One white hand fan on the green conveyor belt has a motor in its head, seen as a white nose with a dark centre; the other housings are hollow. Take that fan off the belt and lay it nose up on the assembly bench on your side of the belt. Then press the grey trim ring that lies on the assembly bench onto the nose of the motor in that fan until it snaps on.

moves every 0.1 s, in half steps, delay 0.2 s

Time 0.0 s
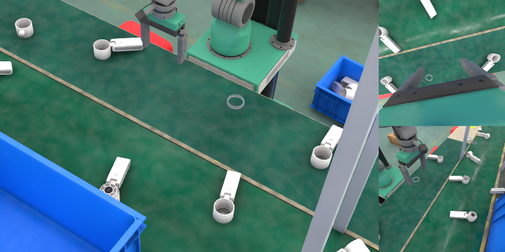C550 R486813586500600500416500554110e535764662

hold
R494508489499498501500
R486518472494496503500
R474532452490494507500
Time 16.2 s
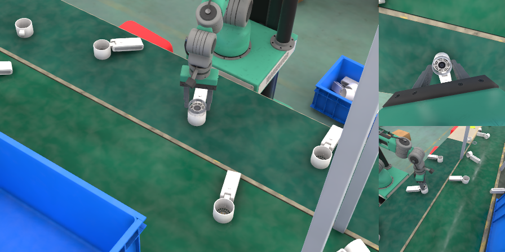C550 R513870587500600500401500514057e540766668

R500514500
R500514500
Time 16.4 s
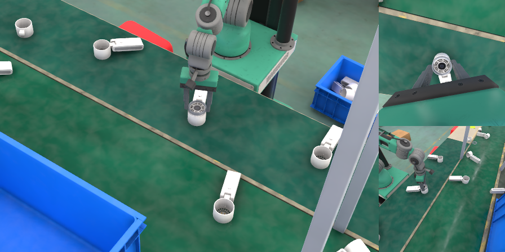C550 R513872587500600500401500514057e540767667

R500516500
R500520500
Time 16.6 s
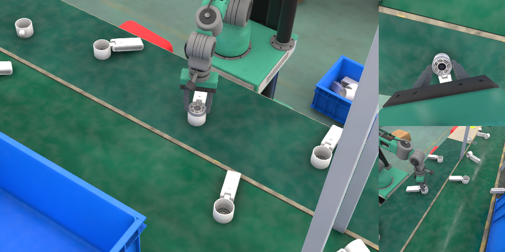C550 R513873587500600500401500514057e540767667

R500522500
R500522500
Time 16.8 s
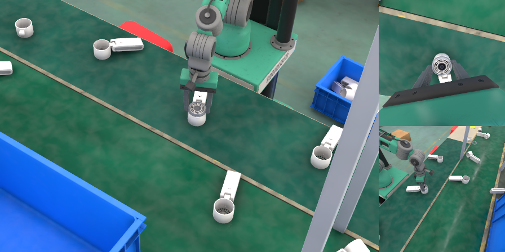C550 R513873587500600500401500514057e540767667

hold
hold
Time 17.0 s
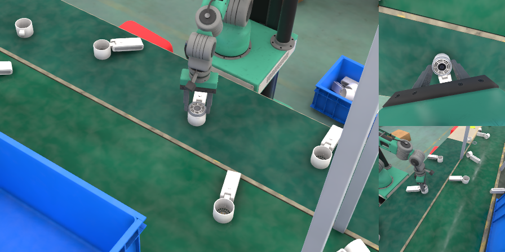C550 R513874586500600500401500514058e540767666

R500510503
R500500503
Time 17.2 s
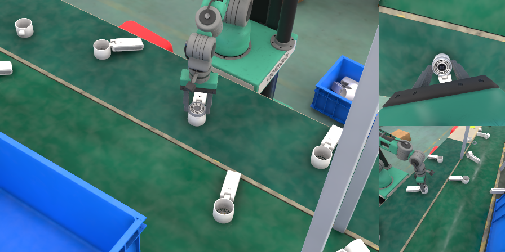C550 R513874586500600500401500514058e540767666

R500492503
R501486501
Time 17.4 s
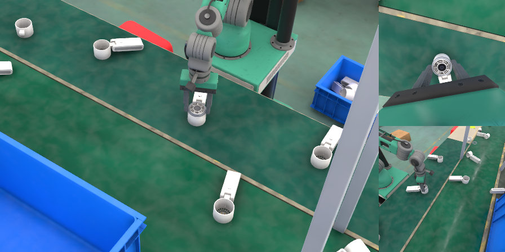C550 R513874586500600500401500514058e540767666

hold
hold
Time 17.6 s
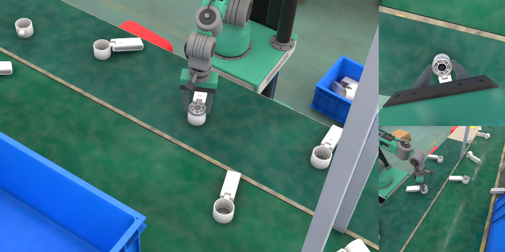C550 R513873587500600500401500514058e540767667

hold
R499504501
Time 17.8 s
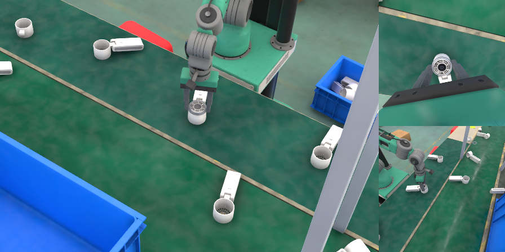C550 R513872587500600500401500514058e540767667

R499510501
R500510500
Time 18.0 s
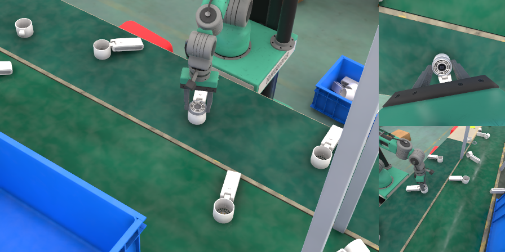C550 R513872587500600500401500514058e540767667

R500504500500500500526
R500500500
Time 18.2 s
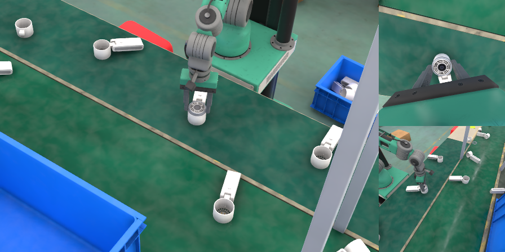C550 R513874587500600500401500514058e540767667

hold
hold
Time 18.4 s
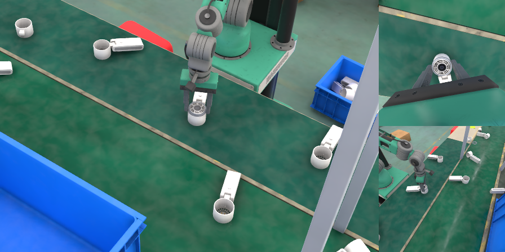C550 R513874587500600500401500514058e540767667

hold
hold
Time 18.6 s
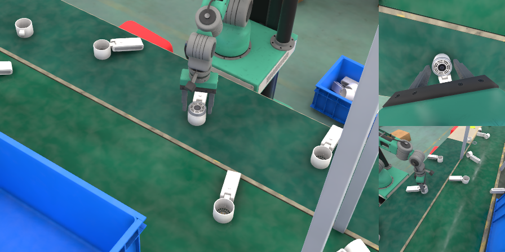C550 R513874587500600500401500514074e540767667

R500498500
R500482500
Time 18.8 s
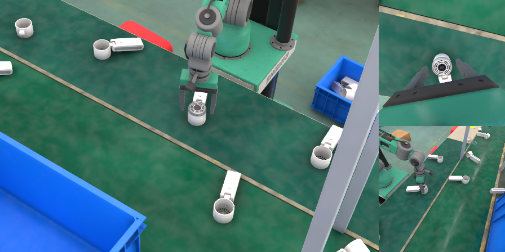C550 R513874587500600500401500514084e540767667

R500462500
R500442500
